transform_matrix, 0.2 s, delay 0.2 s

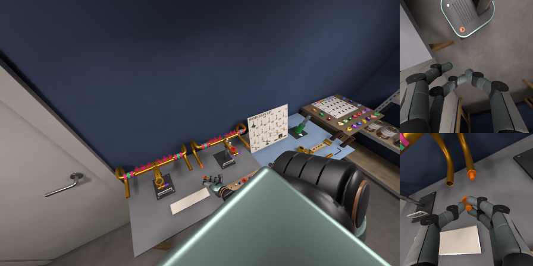R 369 -300 887, 85 0 -52, -24 -89 -39, 1, tips 0 -10 143, 12 8 145, -12 8 146. L 192 268 943, -2 -2 -100, -81 58 0, 8, tips 0 6 144, 12 -33 146, -12 -5 145. Base. Head -38 47. Camera 113 -48 1693, 54 -42 -73, -61 -79 0
right matrix: 0.463 -0.237 0.854 0.369 -0.458 -0.889 0.002 -0.300 0.759 -0.392 -0.520 0.887; gripper: 0.001; thumb: 0.000 -0.010 0.143; index: 0.012 0.008 0.145; middle: -0.012 0.008 0.146
left matrix: -0.582 -0.813 -0.016 0.192 -0.813 0.582 -0.021 0.268 0.026 0.001 -1.000 0.943; gripper: 0.008; thumb: 0.000 0.006 0.144; index: 0.012 -0.033 0.146; middle: -0.012 -0.005 0.145
base: 0.000 0.000 0.000
head: -0.658 0.822

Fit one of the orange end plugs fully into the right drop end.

right matrix: 0.119 -0.276 0.954 0.404 -0.774 -0.628 -0.085 -0.277 0.622 -0.728 -0.289 0.881; gripper: 0.000; thumb: 0.000 -0.007 0.142; index: 0.012 0.005 0.144; middle: -0.012 0.007 0.146
left matrix: -0.582 -0.813 -0.016 0.192 -0.813 0.582 -0.019 0.268 0.025 0.002 -1.000 0.943; gripper: 0.007; thumb: 0.000 0.005 0.144; middle: -0.012 -0.004 0.145
